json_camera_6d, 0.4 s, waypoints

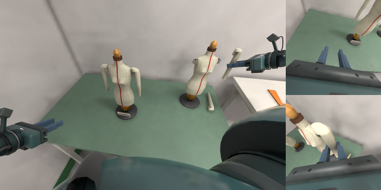R 441 -151 559, -52 -9 85, 81 -36 45, 22. L -356 112 456, 21 -16 96, 97 17 -19, 32. Base. Head -21 45. Camera 1301, 0 -71 -71
{"right": {"position": [0.441, -0.151, 0.559], "rotation": [-0.266, -0.928, -0.262, 0.814, -0.362, 0.454], "gripper": 0.022}, "left": {"position": [-0.356, 0.112, 0.456], "rotation": [0.134, -0.972, -0.195, 0.968, 0.171, -0.185], "gripper": 0.032}, "base": [0.000, 0.000, 0.000], "head": [-0.366, 0.784]}

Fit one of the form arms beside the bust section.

{"right": {"position": [0.416, -0.153, 0.590], "rotation": [-0.278, -0.924, -0.263, 0.854, -0.363, 0.372], "gripper": 0.010}, "left": {"position": [-0.356, 0.112, 0.456], "rotation": [0.134, -0.972, -0.195, 0.968, 0.171, -0.186], "gripper": 0.032}, "base": [0.000, 0.000, 0.000], "head": [-0.365, 0.784]}
